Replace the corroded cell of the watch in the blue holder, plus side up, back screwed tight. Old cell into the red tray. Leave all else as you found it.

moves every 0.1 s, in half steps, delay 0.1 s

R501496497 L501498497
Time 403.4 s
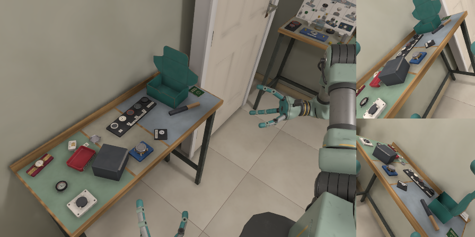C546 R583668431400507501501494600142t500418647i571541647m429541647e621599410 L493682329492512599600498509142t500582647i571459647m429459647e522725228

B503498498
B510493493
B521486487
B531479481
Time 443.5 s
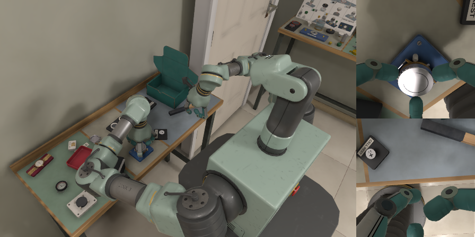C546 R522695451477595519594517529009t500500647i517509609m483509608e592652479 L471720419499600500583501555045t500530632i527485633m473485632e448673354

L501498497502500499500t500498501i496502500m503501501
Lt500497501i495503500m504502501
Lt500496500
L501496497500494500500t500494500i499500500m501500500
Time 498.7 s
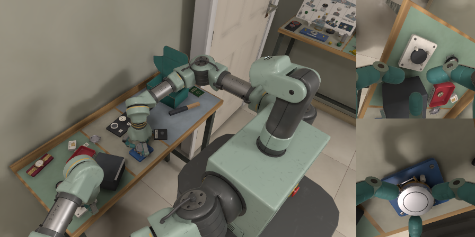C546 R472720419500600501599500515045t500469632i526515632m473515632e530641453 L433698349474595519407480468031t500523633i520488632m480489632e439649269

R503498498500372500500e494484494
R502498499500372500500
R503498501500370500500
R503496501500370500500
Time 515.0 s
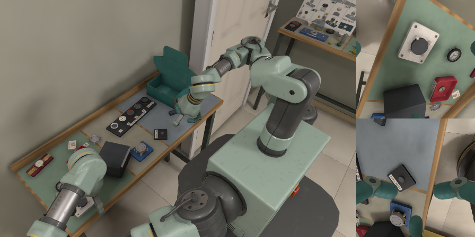C546 R512698441474595517541527413048t500468633i528516633m472517633e579635479 L434698356474595520407482468142t500582647i571459647m429459647e436651276

done
